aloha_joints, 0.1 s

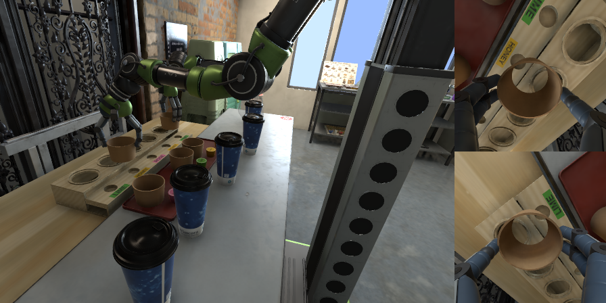R joints -10 21 71 -28 -63 -133, 649 -165 116, -1 0 -100, -86 51 1, 79, tips 0 -49 145, 12 47 147, -12 47 147. L joints -10 22 70 -28 -63 -134, 652 161 116, -1 0 -100, 87 49 -1, 79, tips 0 48 146, 12 -48 147, -12 -48 147. Torso joints 709. Base. Camera 165 746 438, 20 -88 -43, -96 -26 7
[-0.183, 0.381, 1.225, -0.483, -1.092, -2.332, 0.63, 0.000, 0.048, 0.146, 0.012, -0.048, 0.147, -0.012, -0.048, 0.147, -0.178, 0.371, 1.239, -0.490, -1.105, -2.317, 0.63, 0.000, -0.049, 0.145, 0.012, 0.047, 0.147, -0.012, 0.047, 0.147, 0.709, 0.000, 0.000, 0.000]

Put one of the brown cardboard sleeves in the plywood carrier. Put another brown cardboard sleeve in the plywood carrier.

[-0.168, 0.526, 0.993, -0.503, -1.000, -2.294, 0.51, 0.000, 0.037, 0.146, 0.012, -0.039, 0.147, -0.012, -0.039, 0.147, -0.161, 0.513, 1.014, -0.507, -1.016, -2.284, 0.51, 0.000, -0.038, 0.145, 0.012, 0.038, 0.147, -0.012, 0.037, 0.147, 0.709, 0.000, 0.000, 0.000]
